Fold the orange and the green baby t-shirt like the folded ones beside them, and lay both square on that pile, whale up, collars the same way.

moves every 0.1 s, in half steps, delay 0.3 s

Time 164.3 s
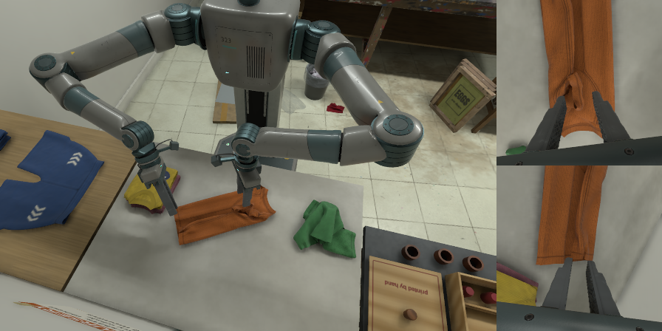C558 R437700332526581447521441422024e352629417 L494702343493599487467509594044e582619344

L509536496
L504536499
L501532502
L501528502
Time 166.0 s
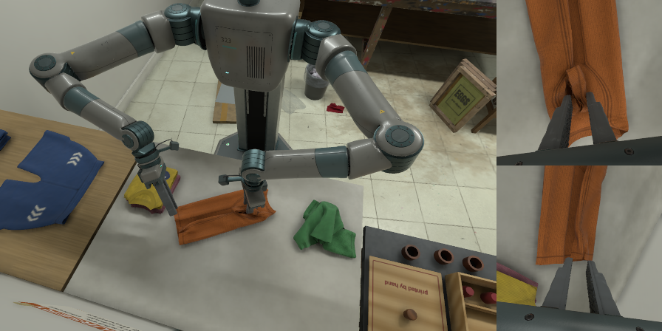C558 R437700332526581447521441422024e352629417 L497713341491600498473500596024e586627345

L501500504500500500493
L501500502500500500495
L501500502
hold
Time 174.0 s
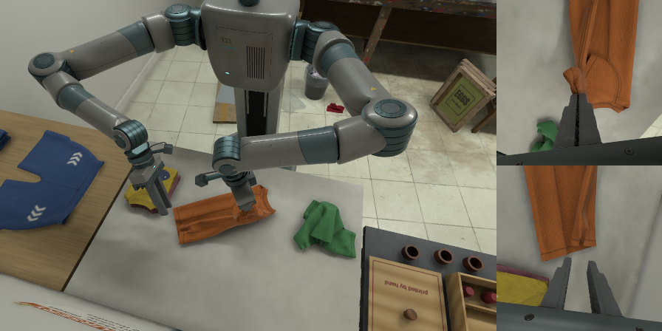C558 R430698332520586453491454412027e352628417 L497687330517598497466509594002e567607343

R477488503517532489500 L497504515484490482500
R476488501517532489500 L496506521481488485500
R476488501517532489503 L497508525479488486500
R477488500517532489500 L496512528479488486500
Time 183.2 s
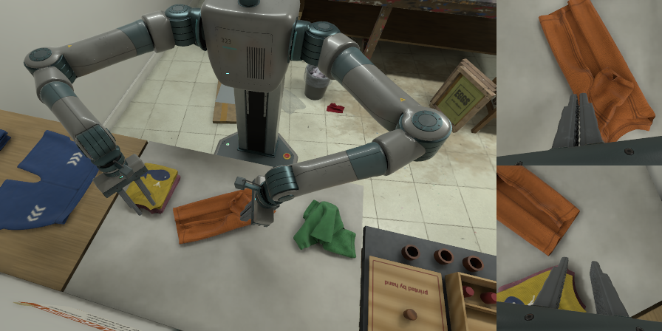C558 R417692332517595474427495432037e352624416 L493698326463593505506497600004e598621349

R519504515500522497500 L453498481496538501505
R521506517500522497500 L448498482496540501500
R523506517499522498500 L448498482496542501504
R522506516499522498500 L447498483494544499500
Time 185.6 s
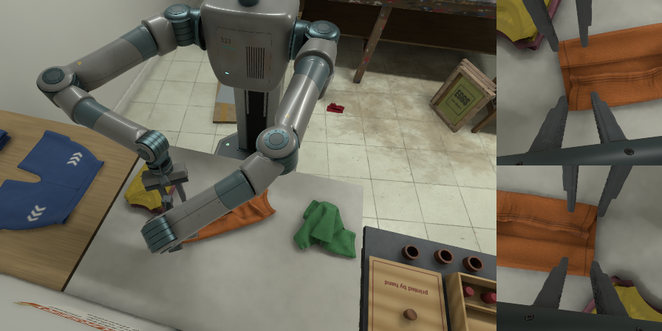C558 R438710339508596472404500473037e362631404 L445710316493596528597500526038e518634348

hold
R503498500
hold
hold
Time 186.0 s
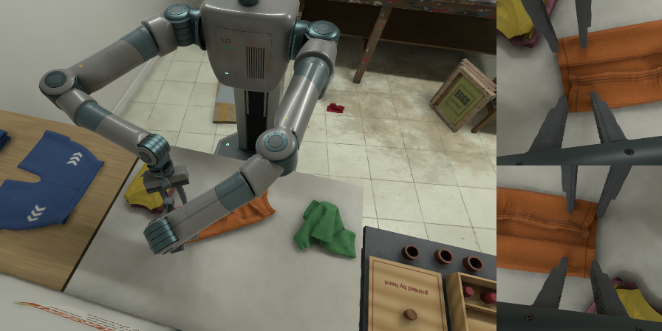C558 R437713339508596472404500473037e362633404 L445713316493596528596500526038e518636348

hold
hold
L504496502
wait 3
R502500503 L505500504
R504504502 L505504504
R504510502 L506508505
R504512499 L506512505
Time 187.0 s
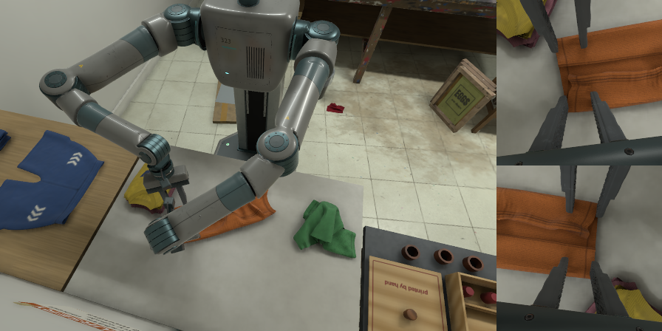C558 R437713339508596472404500473037e362633404 L445713316492596528596500526038e518636348

R503514500 L508514504
R504512502 L507514502
R504512502 L507510502
R504508502 L505508504
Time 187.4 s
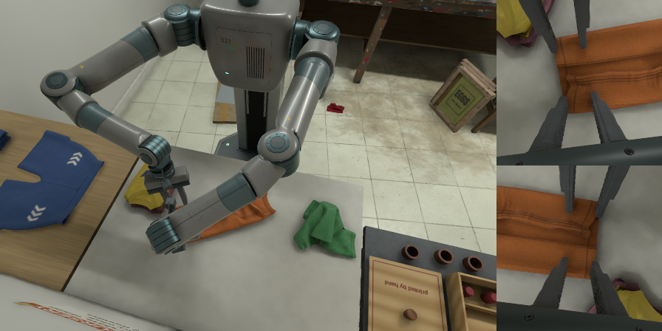C558 R438715339508596472404500473037e363634404 L445714317492596528596500527038e519637347

hold
R504502502
hold
hold
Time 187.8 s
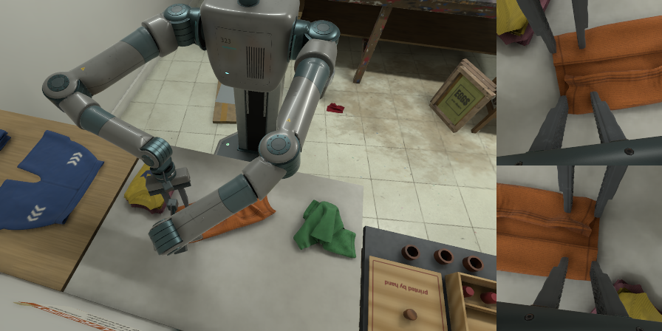C558 R438717339508596472404500473037e363636403 L446717317492596528596500526038e520638347

hold
R504502502500500500497 L505500504500500500497
R504502502500500500495 L505500504500500500493
R507502502 L507500502
R507502502500500500496 L507502502500500500497
R507502502 L508502504
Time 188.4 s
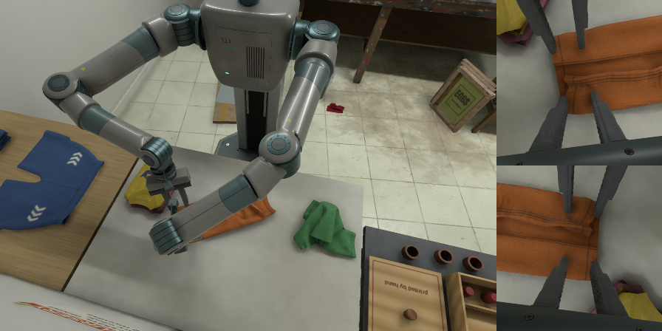C558 R438717339508596471404500473034e363636403 L446717317492596528596500526037e520638347

R507502502500500500497 L508500504500500500497
R507502502 L508500504
R507502502500500500496 L507502502500500500497
R507502502 L507502502
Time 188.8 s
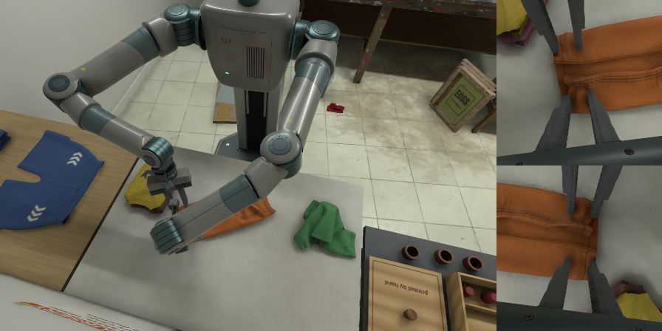C558 R439717339508595471404500473028e363636403 L447717317492596528596500526028e521638347

R507502502502500499497 L507502502500500500496
R508502504 L508502504
R507502502500500500496 L508502504500500500497
R507502502 L508502504
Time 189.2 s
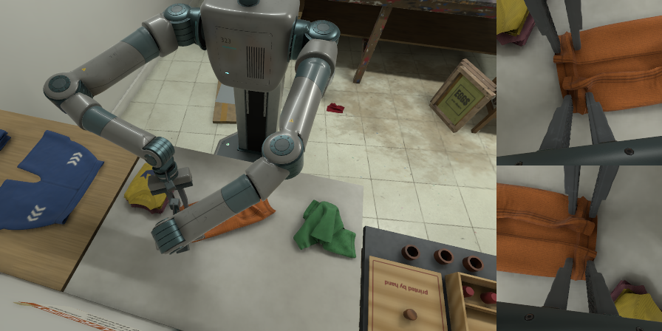C558 R440717339508595471404500473019e364636403 L447717317493596528596500526019e522638347

R505504504501500502497 L508502504500500500496
R505504504
R505504504500500500496 L508502504501500502497
R508502504
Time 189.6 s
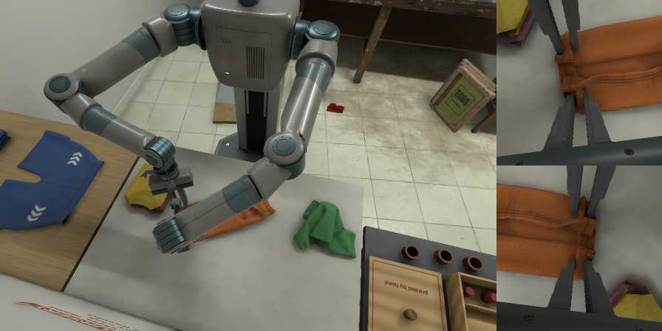C558 R440717339508595471404500473014e364636402 L448717317493596528596500527012e523638346

R507504502500500500495 L508502504500500500495
R508504504502500499495 L508502504500500500495
L508502504
hold
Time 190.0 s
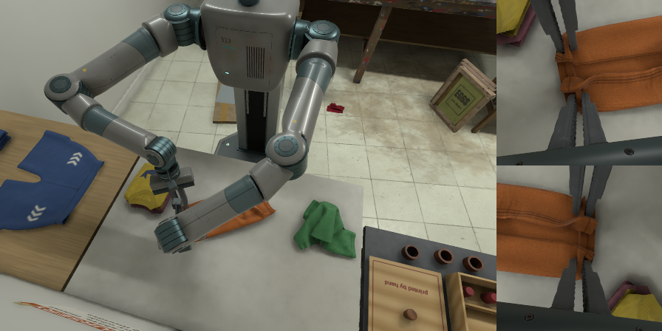C558 R441717339508595471404500474010e364636402 L449717317492596528596500527010e524638346

R504504502
hold
hold
hold
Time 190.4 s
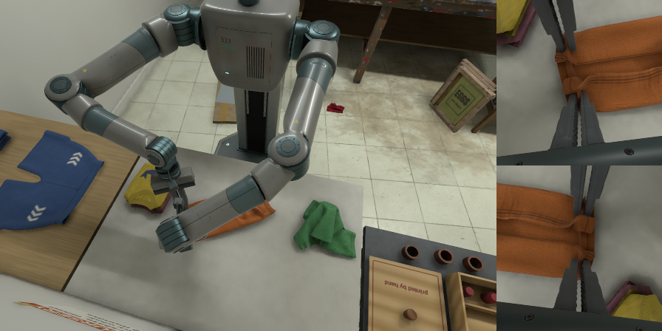C558 R441717340508596472404500474007e365636402 L449717318492596528596500527006e525638345

hold
R504500502 L504498502
R504496502 L505494504
R504490502 L505488504
R505482504 L505480504
R505472504 L505472504
R508466504 L508466504
R511462504 L512462503
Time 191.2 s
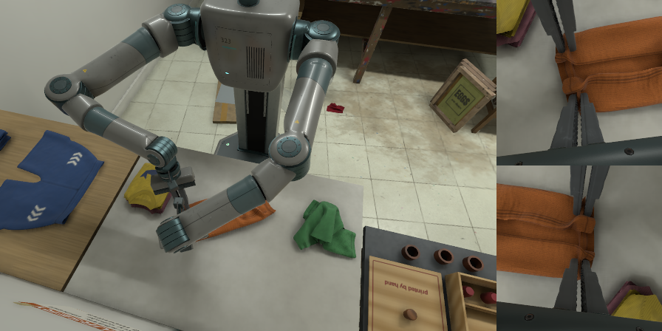C558 R442716340508596472404501474007e365636401 L450716318492596528596500527006e526637345

R515458506 L516458505
R518454507500500503500 L519454505
R522452509e515466483 L520452507
R529452508500500503500 L527452509501500502500
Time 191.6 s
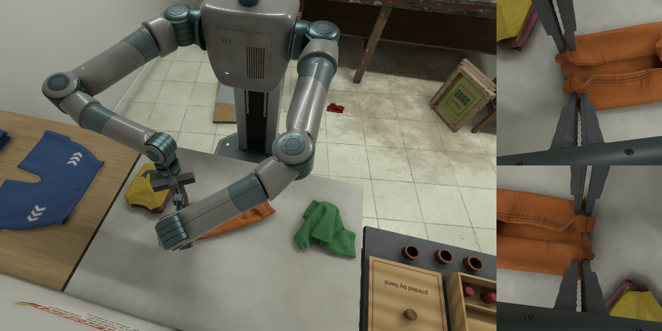C558 R443711340508596472404501474007e365632401 L451710318492596528596500527006e529634344

R533452510500500503500 L534452512500500503500
R538456511498500504500 L540454513
R542458513498500504500 L542456513499500506500
R547462515499500506500 L544462514
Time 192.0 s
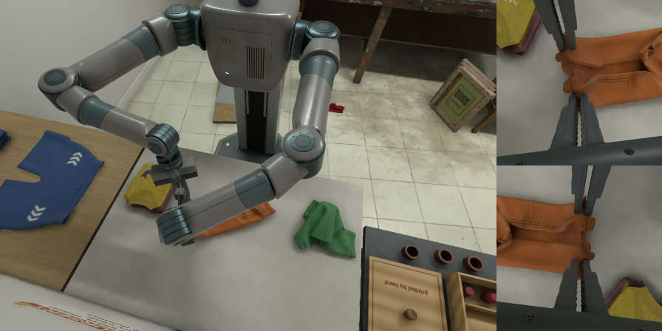C558 R447703341507596472404499474007e368626398 L455703319492596528596501527006e536629342

R547464515499500506500 L545464513499500506500
R549468515499500508500 L549468515499500508500
R552470516499500508500 L552470516499500508500
R555472516497500510500 L553472517499500508500e576490500
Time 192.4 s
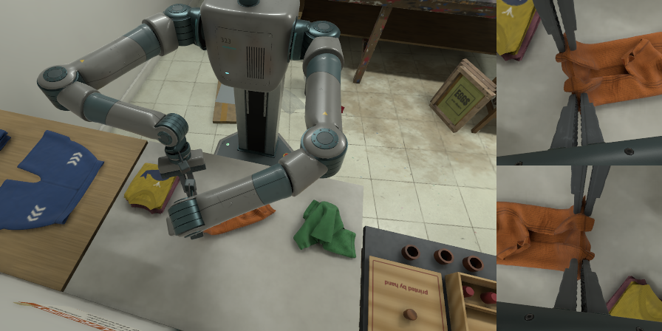C558 R454695343504596471404496474007e374622393 L462695321489596527596504527006e547625341

R558476516497500510500 L556476518499500508500e575486503
R559482518497500510500 L556482518497500510500e576490505
R557488519497500510500 L556488518497500510500e582502508
R556492518497500512500 L556492518497500512500e583514510
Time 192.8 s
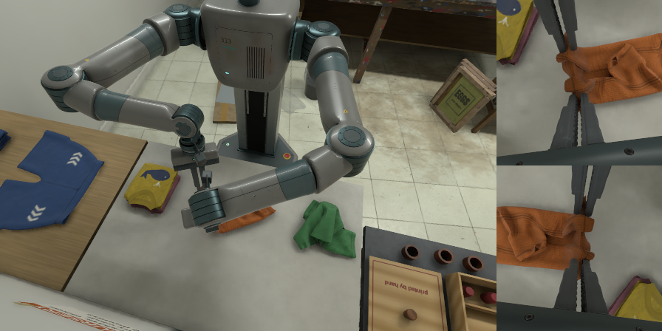C558 R463690346500595470404491474007e383617387 L471690323484595526596509527006e561622341

R556498518497500515500 L556498518497500515500e585518513
R556504518495500516500 L556504518496500518500e592520518
R559506518493500518500 L555504516496500518500
R556508518495498519500 L553506517496500518500
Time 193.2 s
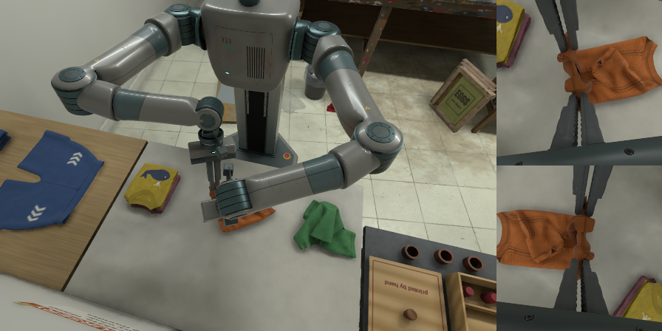C558 R472689348494595468405486474007e393615382 L479688326479595524595515527006e572622342

R553510517495500519500 L551510517496500518500
R548512516495500519500 L549514518495502519500
R548514516495500519500 L547516515495502519500
R544520514495500519500 L544520514495500519500
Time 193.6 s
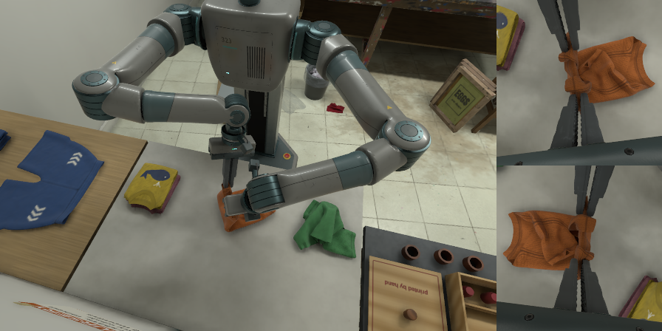C558 R482690351484592465407474474006e409613376 L489689328469593521593526526006e589625346

R542526516495500519500 L541524514495500519500
R538532514495500519500 L538532514496500521500
R535536513495500519500 L532534513496500521500
R528536511493500518500 L527538509496500518500
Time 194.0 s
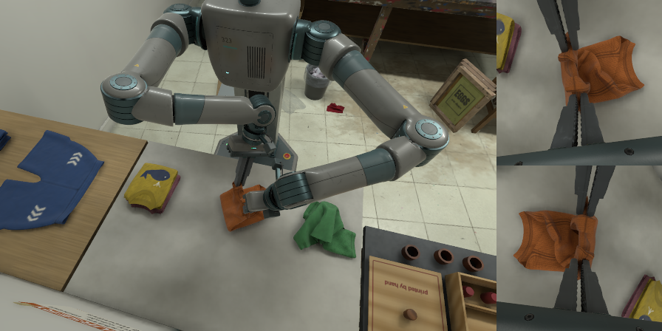C558 R492693353472588462411461476006e431613371 L499693331457588518589539524006e607632353

R524538509494500515500e570522500 L522538509495500516500
R518538507494498512500e560520502 L518538507495500514500
R515538506497498510500e550524502 L513538508496500511500e527524522
R510536507497500510500 L512536506496500508500
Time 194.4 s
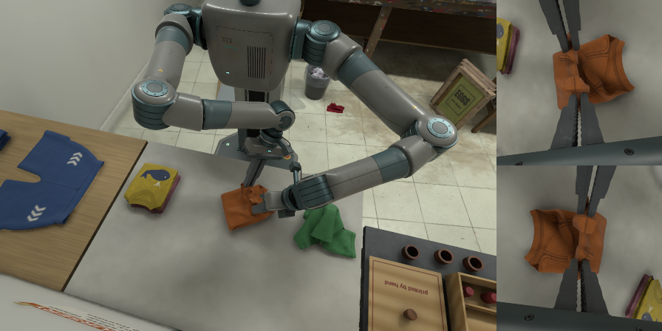C558 R498699355463584460416452477006e443616371 L504699333447584516584549523006e616637359

R506532505499500508500 L509532506498500507500
R505528504498500507500 L505528504498500507500
R502522503 L502522503
R502516503498500504500 L501516502498500504500
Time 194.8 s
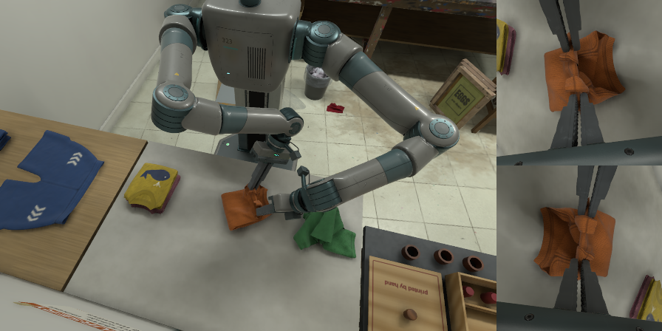C558 R501707356456579458420444478006e454621371 L507707333441580514580556522006e622642364

R500512503 L500510503
L500506503
hold
hold
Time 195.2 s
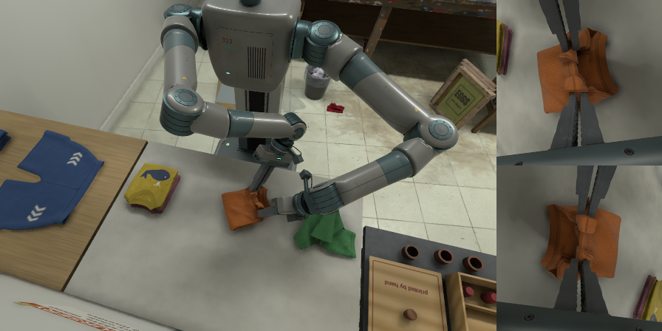C558 R501711356454578457422442478006e457624371 L508711334439578513578558521006e623645365

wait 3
R497498502 L494498502
hold
hold
R497498502
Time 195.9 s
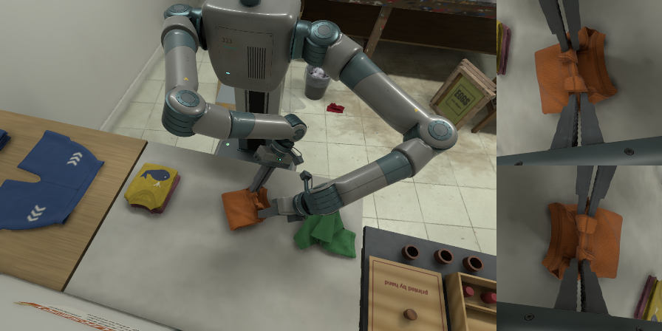C558 R501712356454577457422441478006e457624371 L508711334438578513578558521006e623645365

hold
hold
hold
hold
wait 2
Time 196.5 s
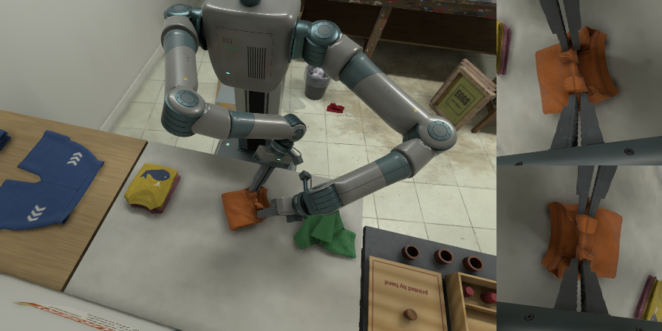C558 R501711356454577457422441478006e456624371 L508712334438578513578558521006e622645365

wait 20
R500498503500500500507 L500498503500500500510
R500498503500500497500 L500498503500500500508
R500496503502500496514 L498496501500500497512
R498496501502500493500 L498496501502500493500
R498496501503500490510 L497494502503500490509
R497496502503500488500 L498496504503500488500
R498494504503500485510 L498496504503500485510
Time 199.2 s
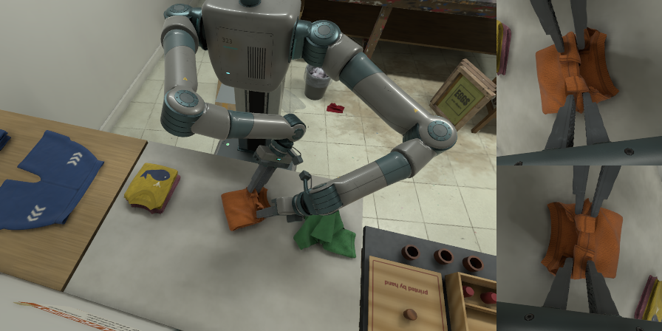C558 R501711356455578457421443478022e455624371 L508711334439578514579558521022e622645364

R500496503504500482500 L500496503505500481500
R500496503504500479508 L498496501506500478509
R498498501506500478500 L498496501506500478500
R498498501506500478500 L498496501504500479500
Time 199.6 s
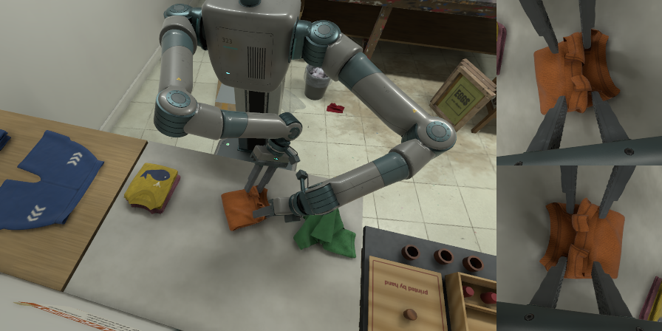C558 R501711356461583459417449477042e449623370 L508711334445582515583551523042e618642361

R498498501505500484500 L500498503503500485500
R500498503503500490500 L500498503502500489500
R500498503
R500498503500500497503 L500498503500500497500
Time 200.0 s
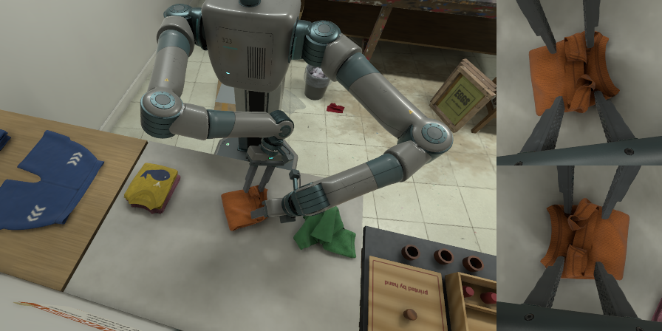C558 R501711356472588462411461475050e440624370 L507711333456588518589539524051e613639357

hold
R498498501500500500500
hold
hold
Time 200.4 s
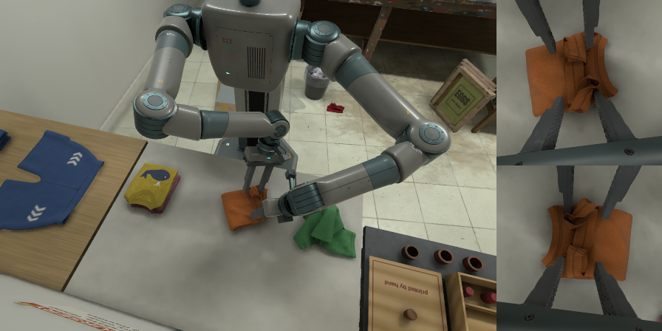C558 R501711356475589463410464475052e438624370 L508711334459589519590536525051e611639356

hold
R498498504499500496500 L498496501502500496503
R498498504501500492505 L498496501503500490507
R497498502505500484500 L497498502504500482500
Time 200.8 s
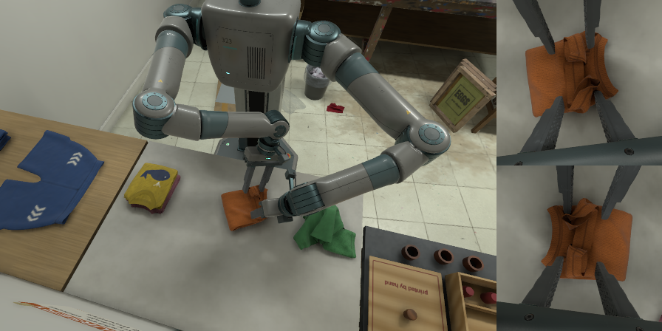C558 R501711356475589463410464475053e438624370 L508711334459589519590536525051e611639356

R496500501507500477508 L497498502505500476504
R497500500508500471500 L497500502507500472500
R498500501509500468500 L497500502507500470500
R500500503507500467500 L497500502509500468500e426476466
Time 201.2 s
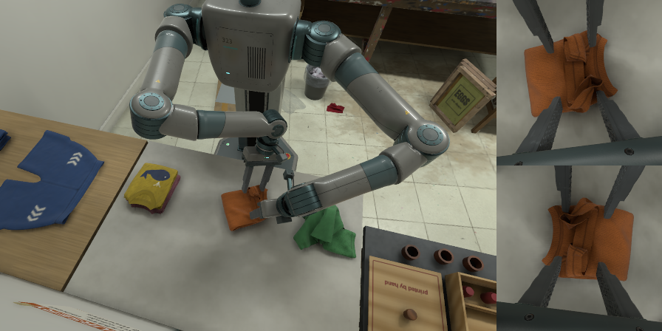C558 R501711356480591464408470475062e432625370 L508711334465591521592529525062e606637353

R500502503509500466500 L500502503509500466500
R498502501508500464500 L500502503509500463500
R498504501509500466500 L500502503508500464503
R501502504507500472500 L501500502507500472500
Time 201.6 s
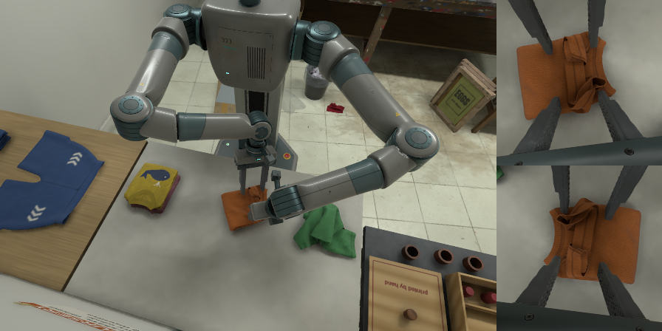C558 R501711356498595469404489474062e418630372 L507711334482595526596511526061e595633348

R506502505505500481500 L508500504505500481500
R518500507 L518500507503500490497
R524500509 L524500509
R530498510e524500492 L530500510
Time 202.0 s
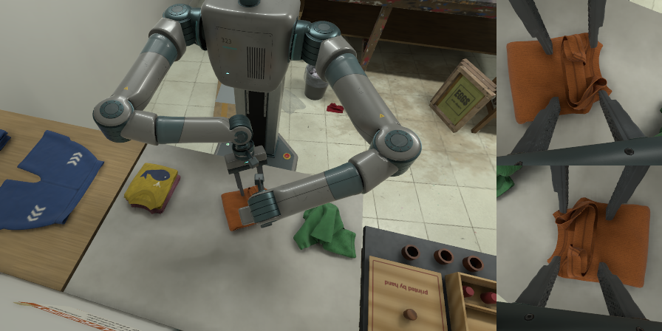C558 R501712356516595474404509474062e406636376 L507712334501595530596491526065e584631344

R530498510e528498491 L530500510
R527498509 L528500511
R528500511 L527500509
R527500509 L526498511
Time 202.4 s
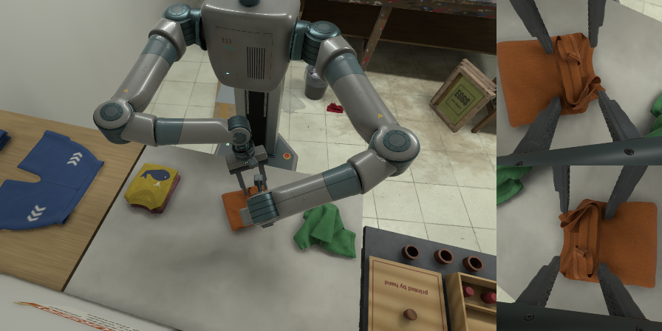C558 R505712357519595475404512474062e409637375 L512712335504595531596488526062e587630345

R528500511 L527498509500500500503
R527498509 L528498511
R527498512 L528500511
R528498511 L528500511
